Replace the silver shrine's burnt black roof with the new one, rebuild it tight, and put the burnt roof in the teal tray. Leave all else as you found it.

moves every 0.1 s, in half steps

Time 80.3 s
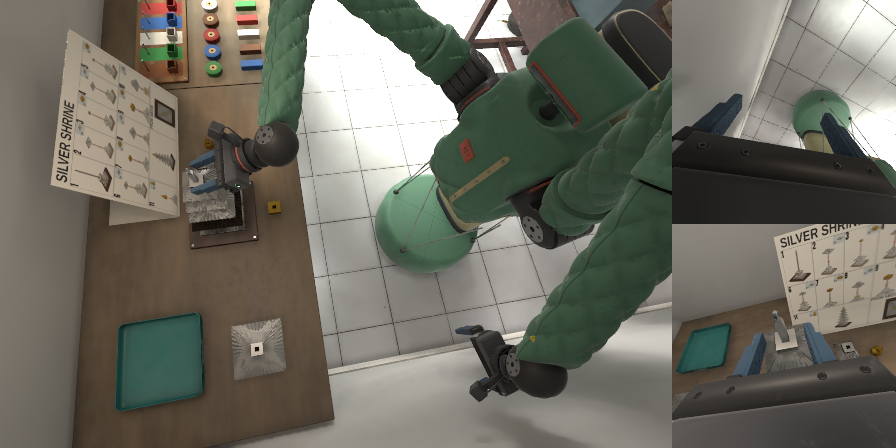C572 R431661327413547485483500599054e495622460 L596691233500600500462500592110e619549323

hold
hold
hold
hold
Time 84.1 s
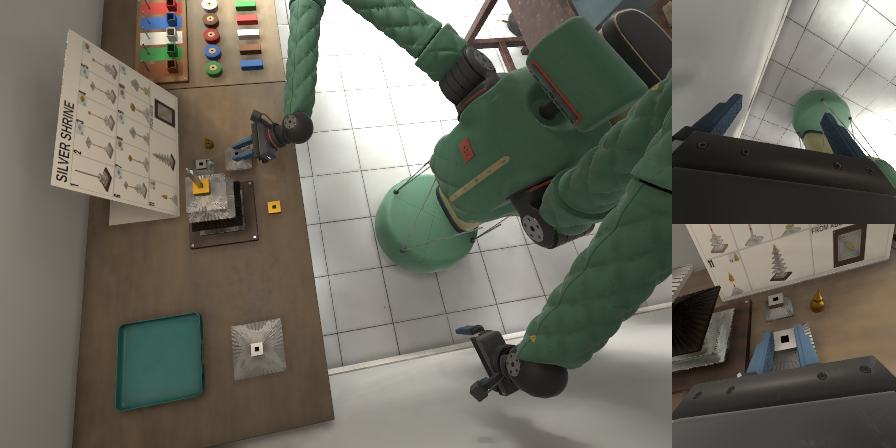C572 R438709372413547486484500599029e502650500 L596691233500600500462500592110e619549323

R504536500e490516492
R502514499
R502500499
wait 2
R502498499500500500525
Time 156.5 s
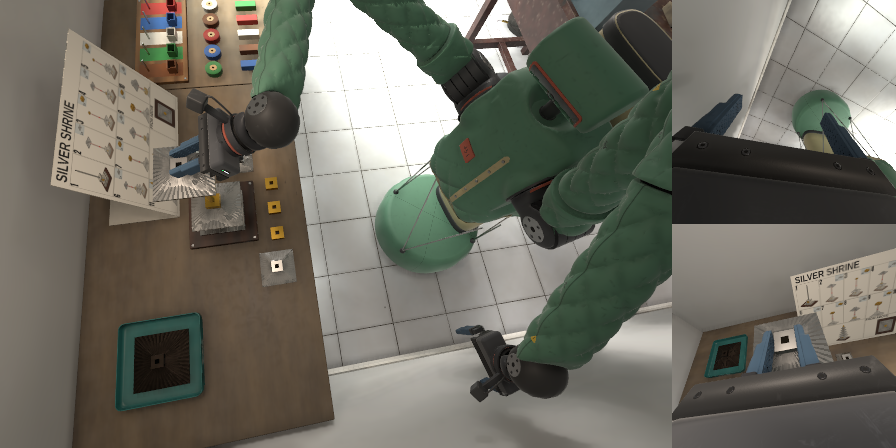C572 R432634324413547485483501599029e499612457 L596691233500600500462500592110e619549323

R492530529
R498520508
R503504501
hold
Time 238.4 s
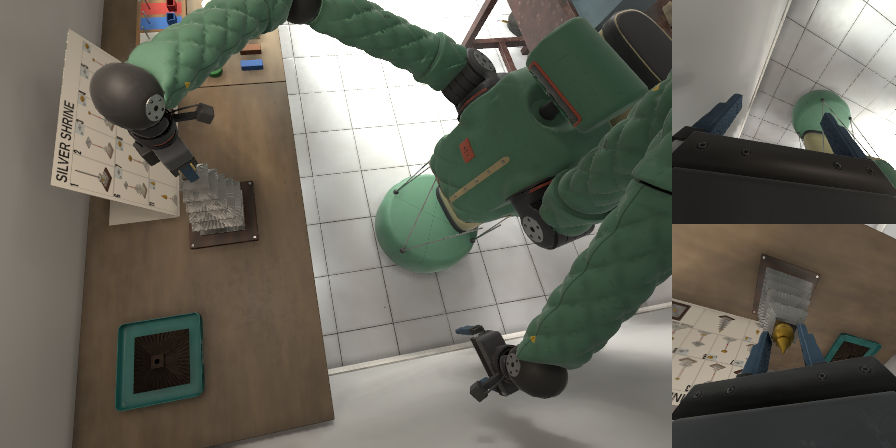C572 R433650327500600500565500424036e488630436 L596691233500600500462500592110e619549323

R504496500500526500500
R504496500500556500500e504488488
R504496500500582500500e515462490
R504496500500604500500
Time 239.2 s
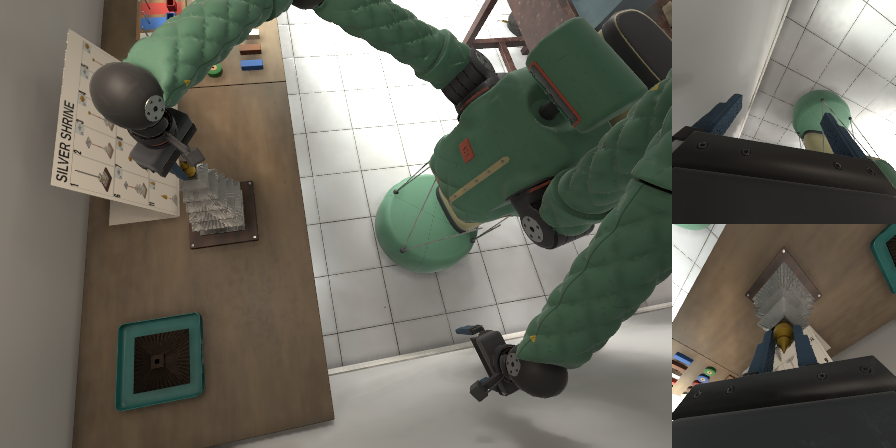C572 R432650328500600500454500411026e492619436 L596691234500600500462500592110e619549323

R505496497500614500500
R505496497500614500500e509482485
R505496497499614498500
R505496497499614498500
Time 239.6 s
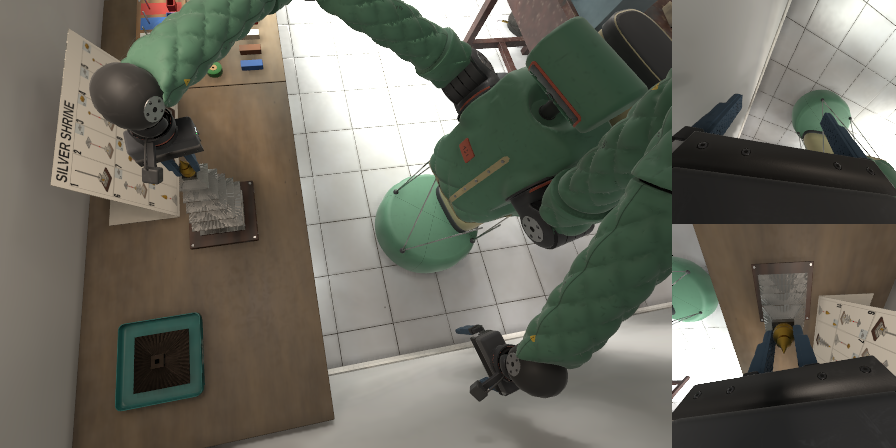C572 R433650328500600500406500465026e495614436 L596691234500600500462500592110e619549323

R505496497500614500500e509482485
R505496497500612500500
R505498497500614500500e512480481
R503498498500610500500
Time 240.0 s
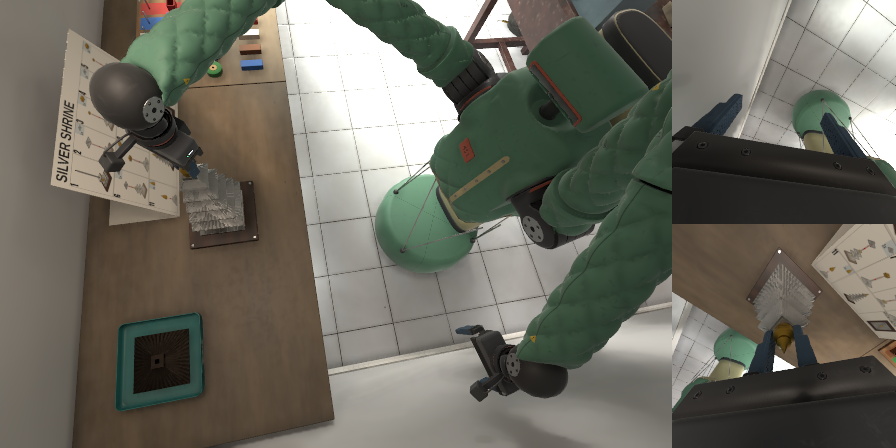C572 R433650328500600500417500556026e498609435 L596691233500600500462500592110e619549323

R503498498498604501500
R502498496498600501500
R502498496500604500500
R503498498500608500500
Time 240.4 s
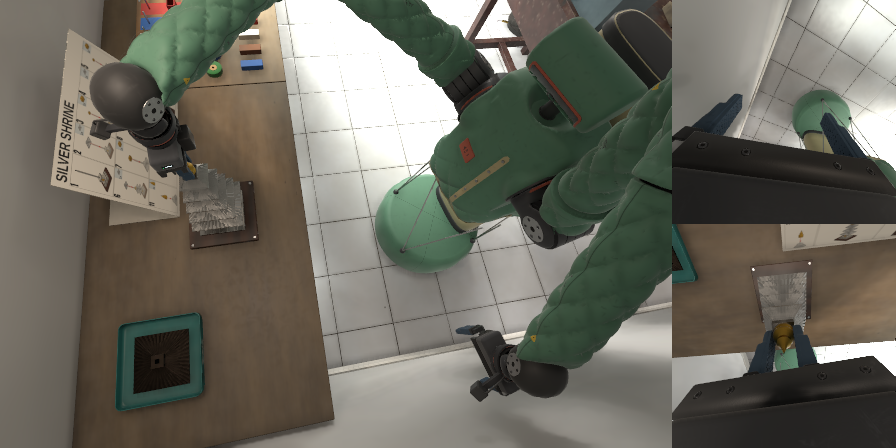C572 R433650328500600500480500598026e501604434 L596691234500600500462500592110e619549323

R503498498500610500500
R503498498500614500500
R503498498498614501500
R503498498500612500500e518474472
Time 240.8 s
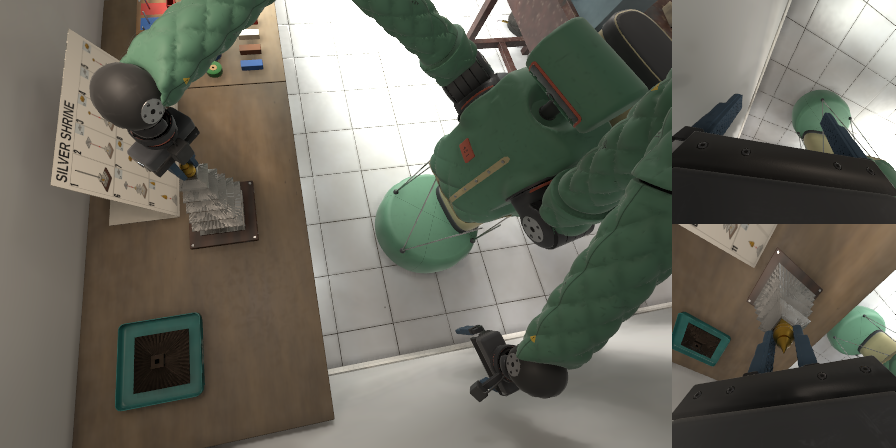C572 R433650328500600500559500581026e504599432 L596691233500600500462500592110e619549323

R503498498500612500500
R503498498500612500500
R503498498500598500500e503498482
R503498498500580500511e486518492
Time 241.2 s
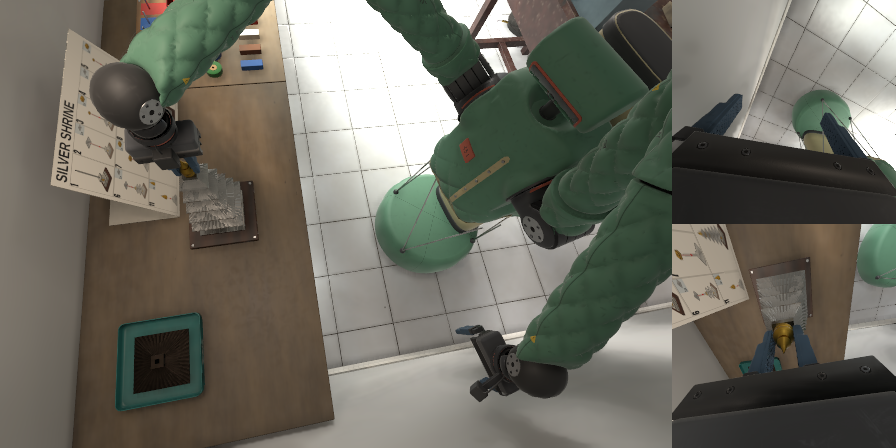C572 R433650327500600500599500515026e509593429 L596691233500600500462500592110e619549323

R503498498500548500500
R504498500500520500500
hold
hold
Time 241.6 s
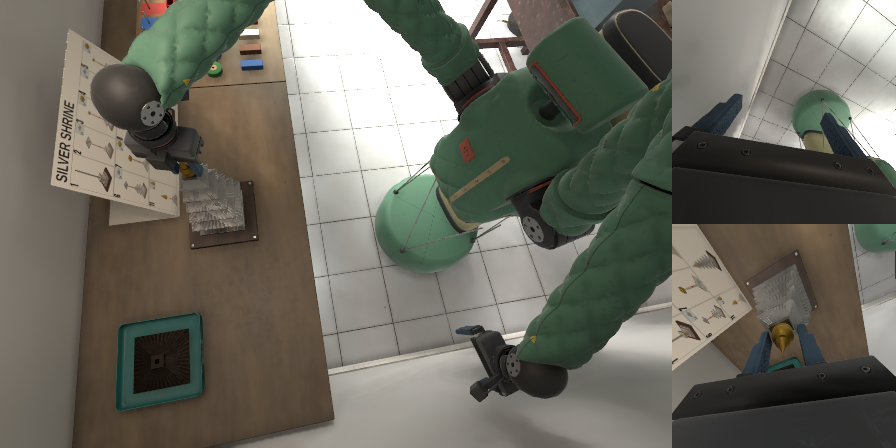C572 R433650327500600500600500493037e508594430 L596691233500600500462500592110e619549323

hold
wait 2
R502496499
hold
hold
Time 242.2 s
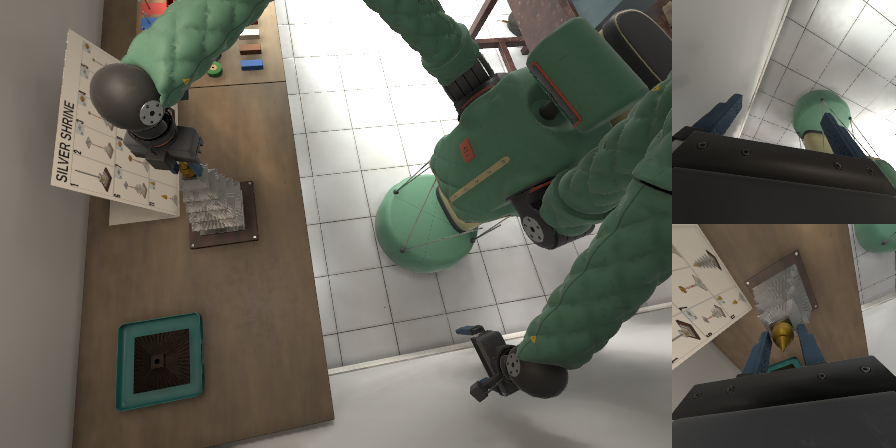C572 R433650327500600500600500493037e508594430 L596691233500600500462500592110e619549323

hold
R503496501501474502500
R503496501501444502500
R503498501500416500500
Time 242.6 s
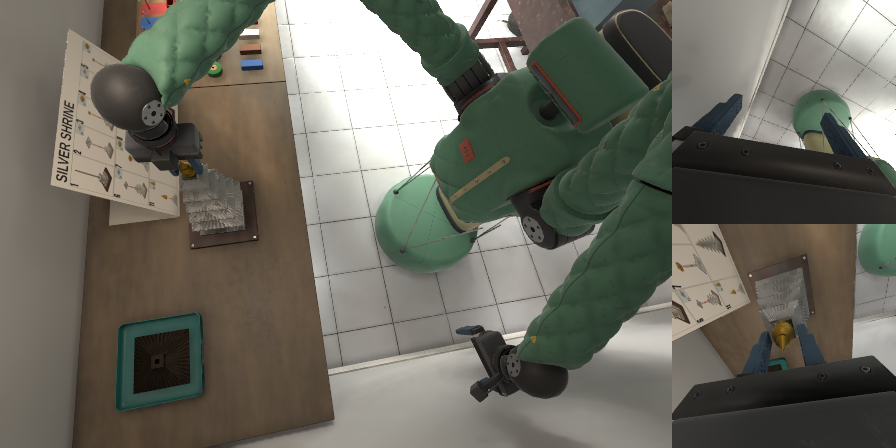C572 R433650327500600500598500520037e507595431 L596691233500600500462500592110e619549323

R501498502500398500500
R501498502500388500500
R503496501500386500500
R504498500500388500500
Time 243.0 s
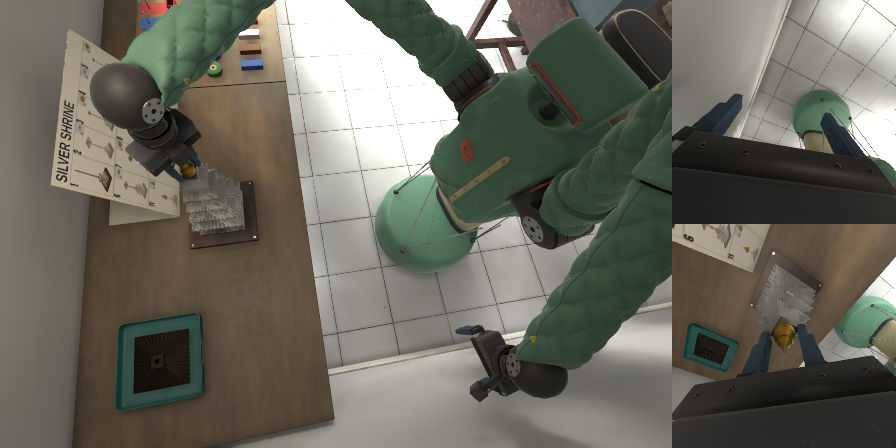C572 R433650327500600500552500585037e502603434 L596691233500600500462500592110e619549323

R504498500500388500500e477538493
R503498501500386500500
R503496501500388500500
R502498499500386500500e479534492
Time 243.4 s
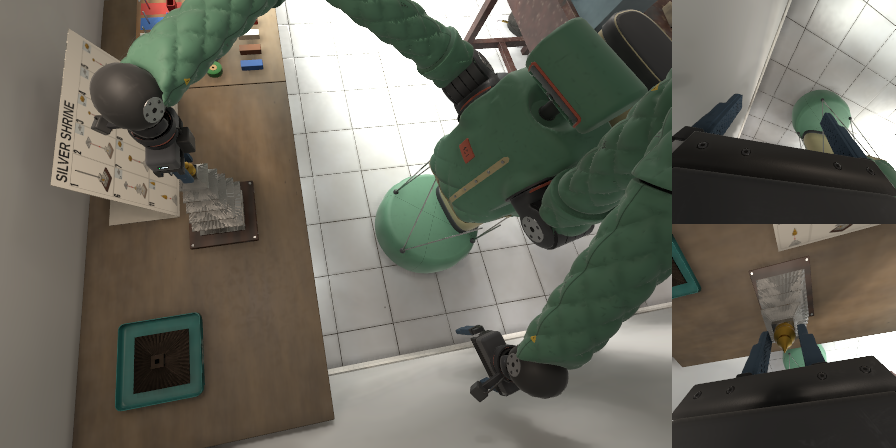C572 R433650327500600500472500596037e498610435 L596691233500600500462500592110e619550324

R502498499500388500500
R504496500500386500500
R503496501500388500500
R503498501500386500500e484530489
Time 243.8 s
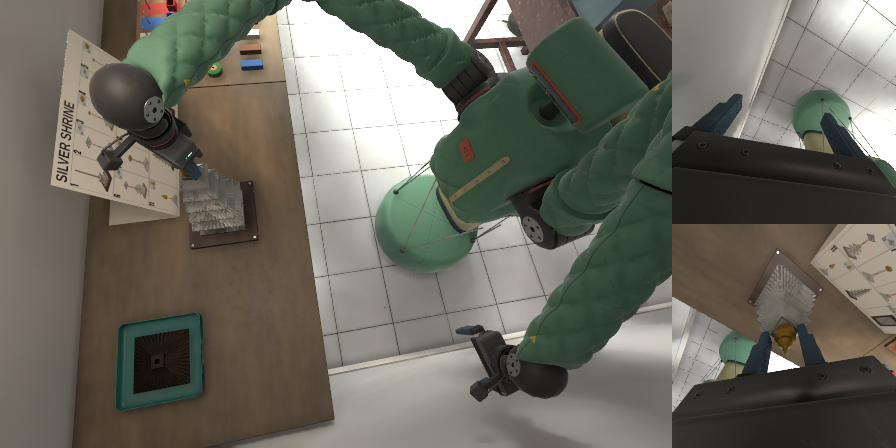C572 R433650327500600500410500543037e494615436 L596691233500600500462500592110e619549323

R503498501500388500500
R504498500500388500500
R502496499500388500500
R502496499500386500500e489526486
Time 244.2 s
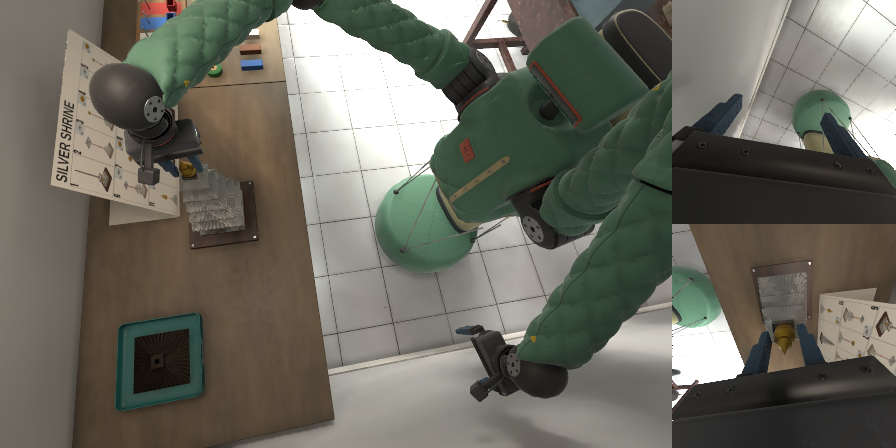C572 R433650327500600500408501462037e492620436 L596691233500600500462500592110e619549323

R503498501500388500500
R504496500500388500500
R503498498500388500500
R502498499500388500500e489522486
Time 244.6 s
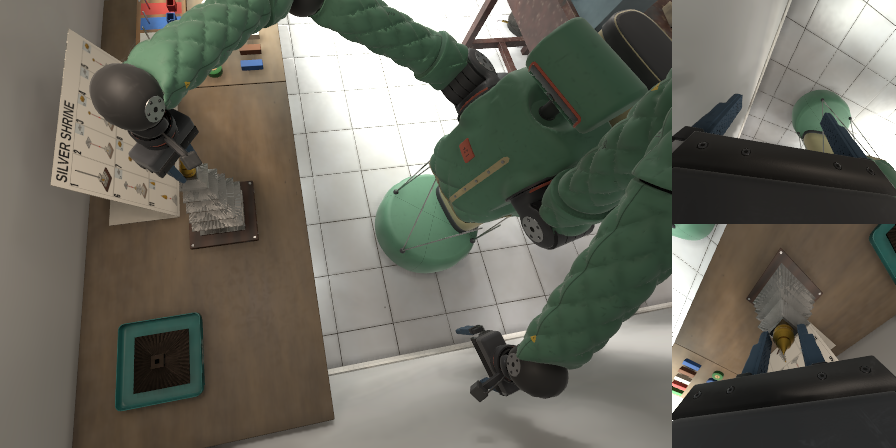C572 R433650327500600500467500406037e490625436 L596691233500600500462500592110e619549323

R502498499500386500500
R503496501501390502500
R503498501501388502500
R503496501500408500500
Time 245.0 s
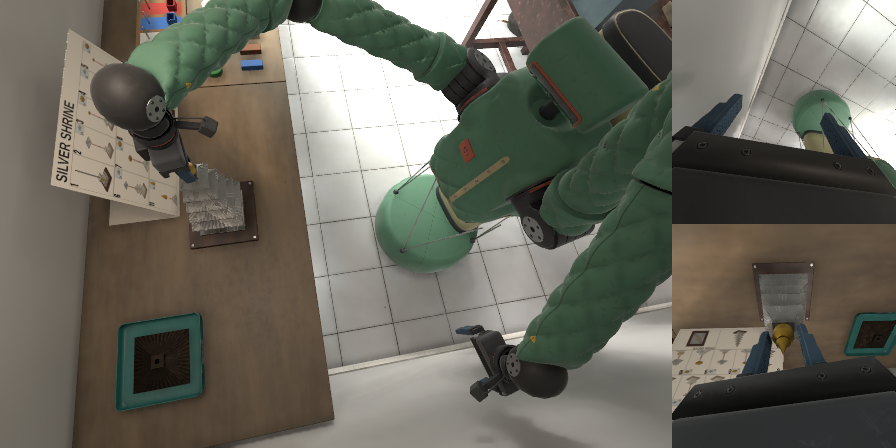C572 R433650327500600500545500411037e488628436 L596691233500600500462500592110e619549323

R503498501500428500463e494514487
R503496501500460500500
R504494500500490500500
R503496498500526500500
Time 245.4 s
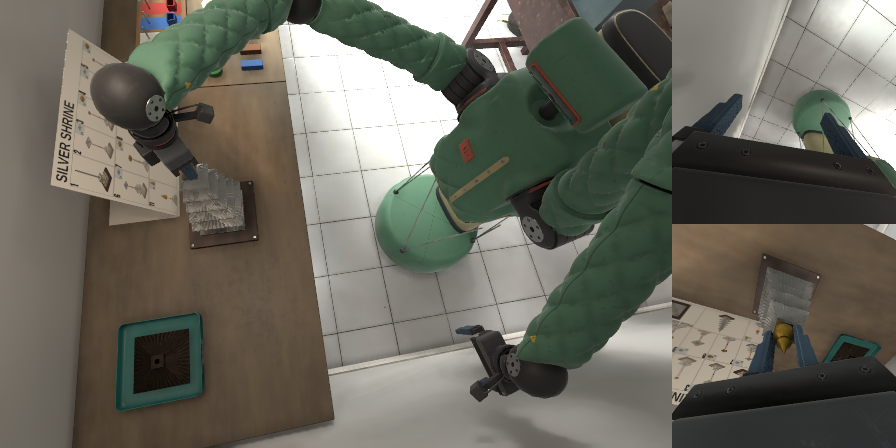C572 R433650328500600500563500422027e488630436 L596691233500600500462500592110e619549323

R503496498500554500500e503488486
R503496498500582500500e514464489
R503496498500604500500
R503496498500614500500e510476489
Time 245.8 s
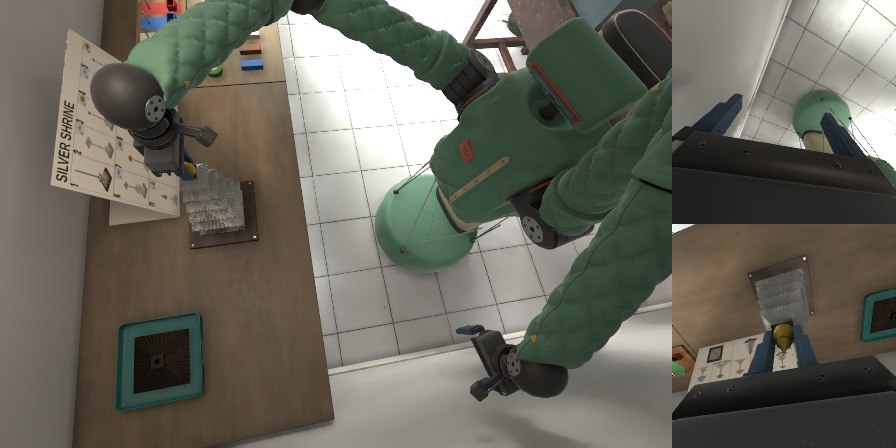C572 R433650328500600500504500400027e491624436 L596691233500600500462500592110e619550323

R503496498500612500500
R503496498500614500500
R503496498500612500500e508484486
R503496498500614500500
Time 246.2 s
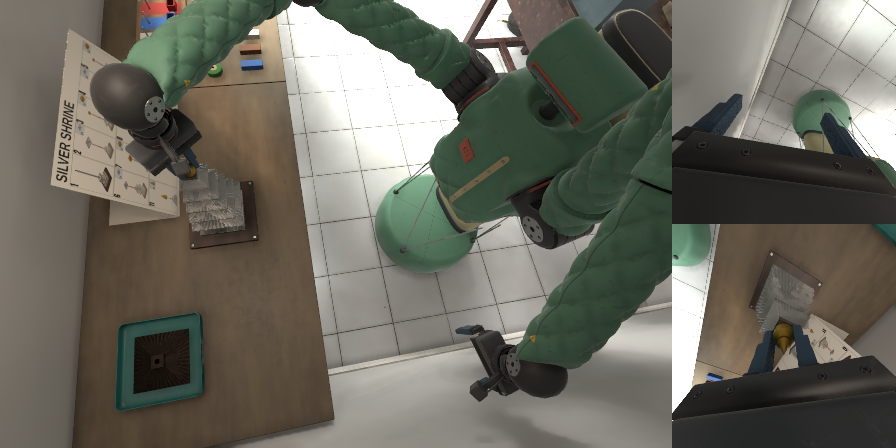C572 R433650328500600500429500430027e493619436 L596691233500600500462500592110e619549323

R503496498500614500500
R503496498500614500500e509482485
R503496498500616500500
R503496498500612500500
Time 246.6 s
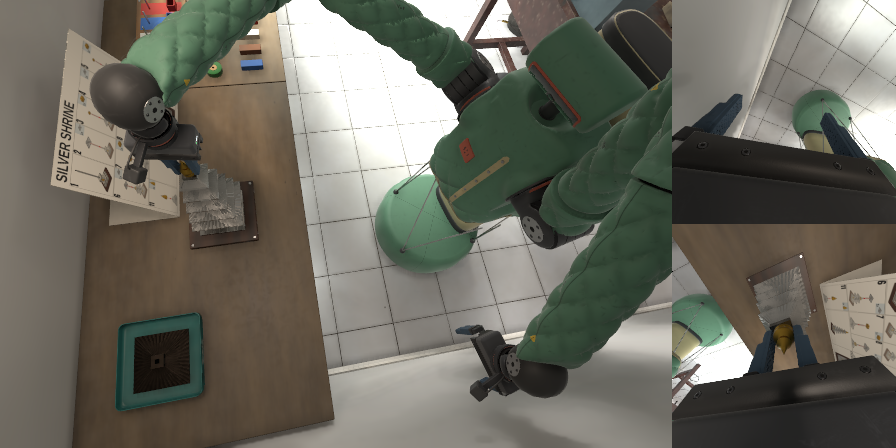C572 R433650328500600500400500506027e495613436 L596691233500600500462500592110e619550323

R503496498500610500500e510480482
R503496498500614500500
R503494498500610500500
R503494498500606500500
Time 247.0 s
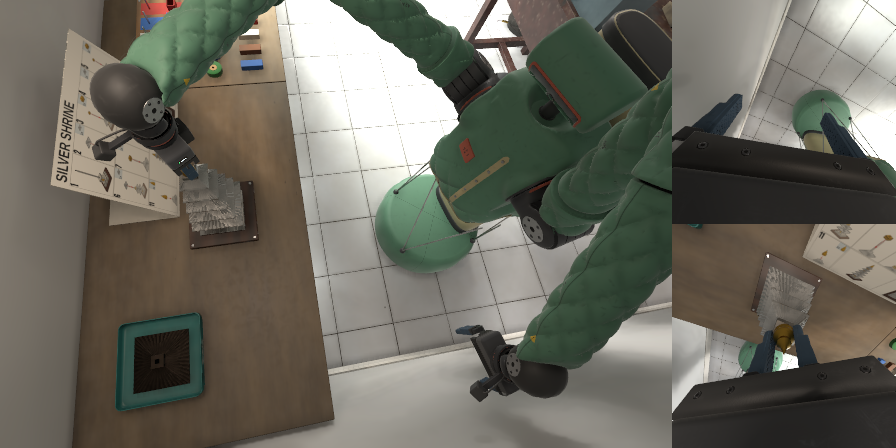C572 R433650328500600500437500578027e499608435 L596691233500600500462500592110e619550323

R503494498500602500500
R503494498500602500500
R503494498500608500500
R505494497500610500500
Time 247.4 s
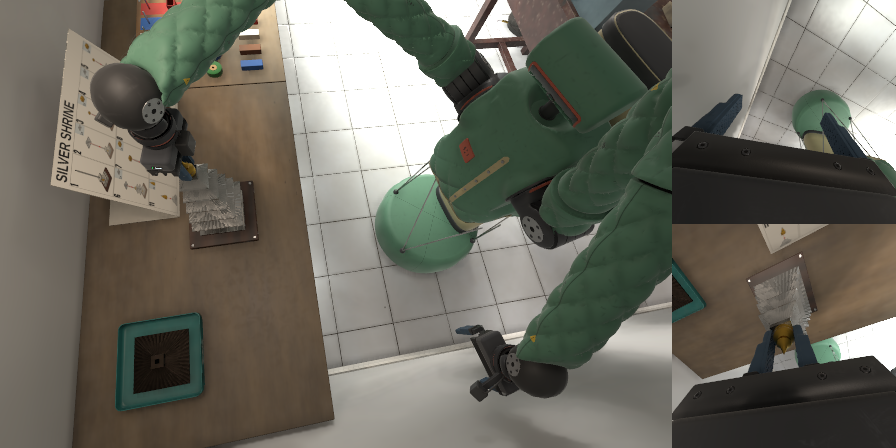C572 R433650328500600500509500600027e501603434 L596691233500600500462500592110e619549323

R505494497500614500500
R505494497500614500500
R505494497500614500500e518474472
R503494498500614500500
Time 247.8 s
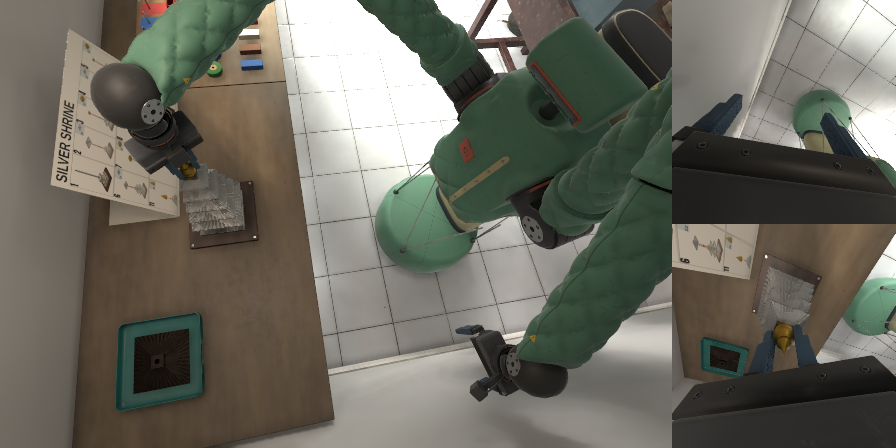C572 R433650328500600500580500560027e506597432 L596691233500600500462500592110e619549323

R505494497500612500500
R503494498500600500500e503498479
R503494498500580500500e486518490
R503494498500550500500
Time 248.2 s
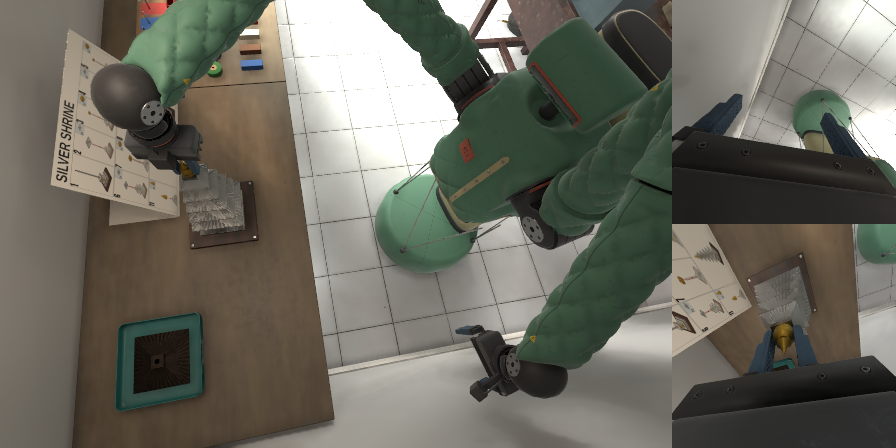C572 R433650328500600500600500498027e508594430 L596691233500600500462500592110e619550323

R503494498500522500500
hold
hold
R504496500
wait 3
R503496498500500500528
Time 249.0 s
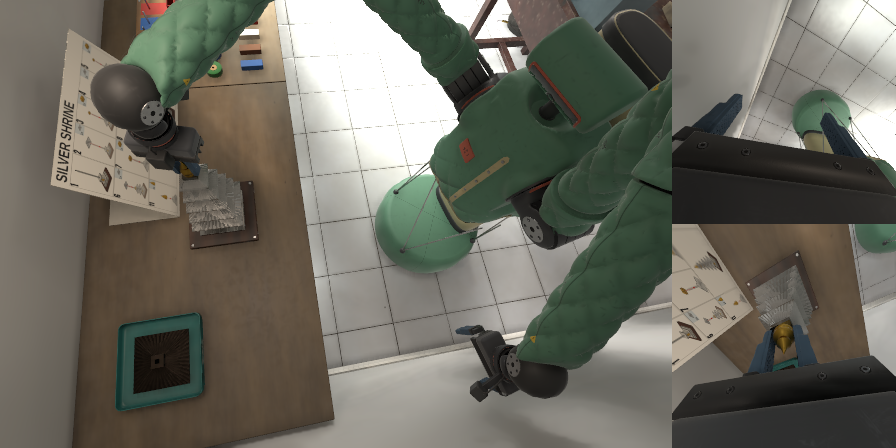C572 R433650328500600500600500493027e508594430 L596691233500600500462500592110e619549323

hold
hold
hold
hold
R501498502
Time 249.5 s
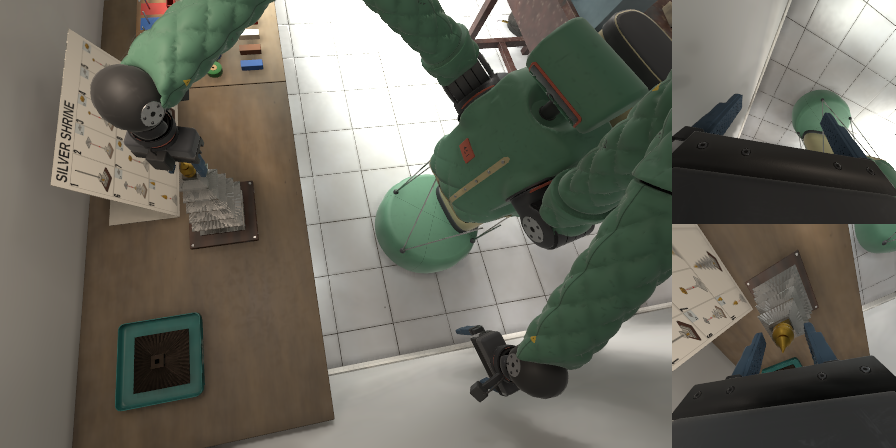C572 R433650327500600500600500493055e508594430 L596691233500600500462500592110e619549323

R501494502
R503474501
R506450499
R509426499
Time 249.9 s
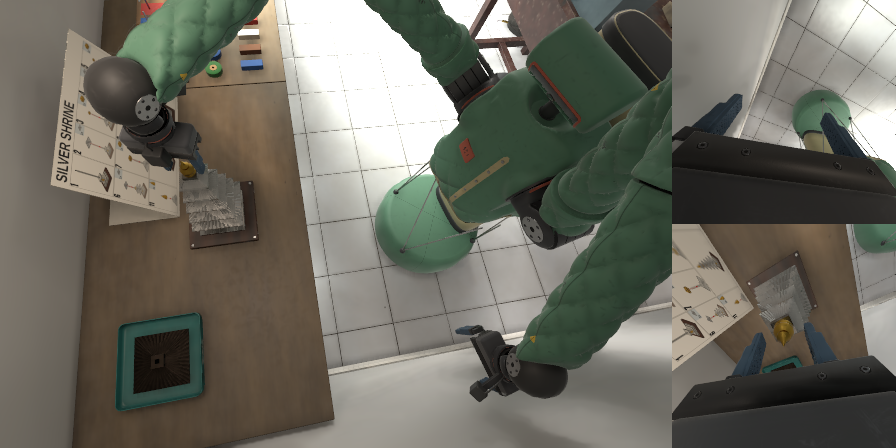C572 R433646327500600500600500493055e509593429 L596691233500600500462500592110e619549323

R514412503
R540412511
R567418517
R588434523
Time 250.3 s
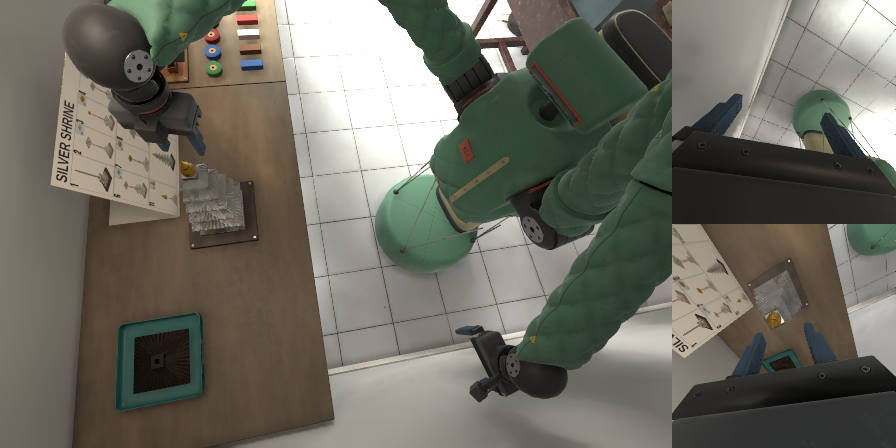C572 R440628329500600500600500493055e515586432 L596691233500600500462500592110e619549323

R593450524e535466542
R575466519e528474530
R554474511
R528486506
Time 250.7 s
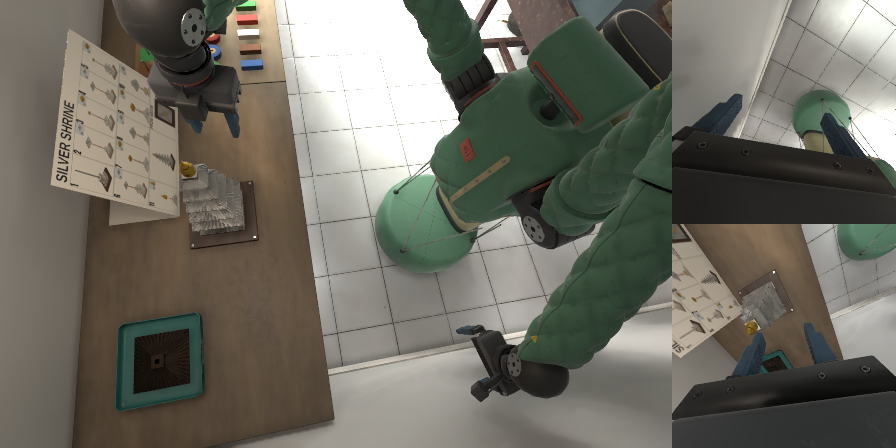C572 R456620333500600500600501493055e522579440 L597691233500600500461500592110e619549323

hold
hold
hold
hold
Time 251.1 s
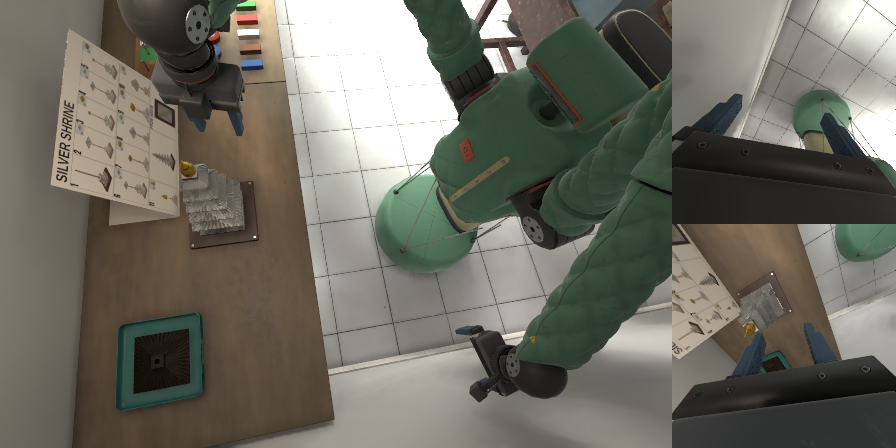C572 R457620333500600500600500493055e523579441 L596691233500600500462500592110e619549323

hold
hold
hold
R503496501
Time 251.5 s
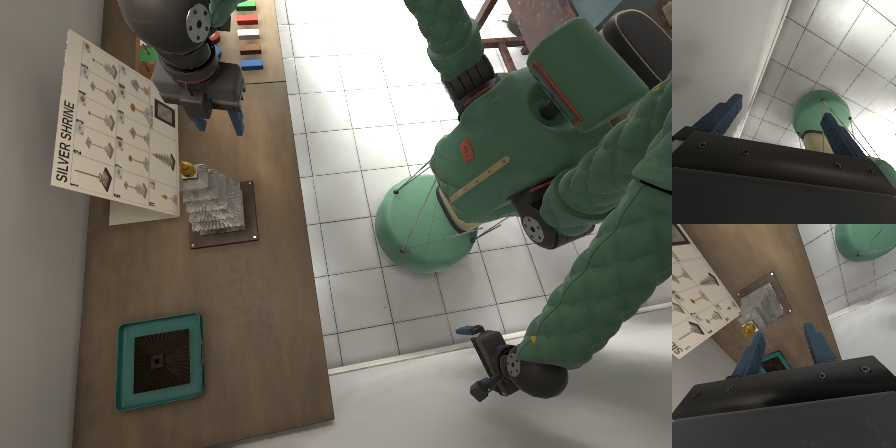C572 R457620334500600500600500493055e523579441 L596691233500600500462500592110e619549323

hold
hold
hold
hold
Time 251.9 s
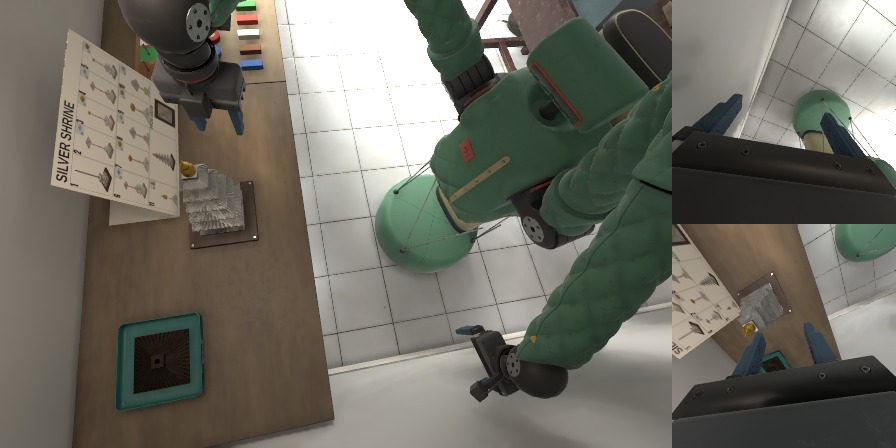C572 R457619334500600500600500493055e523579441 L596691233500600500462500592110e619549323

done
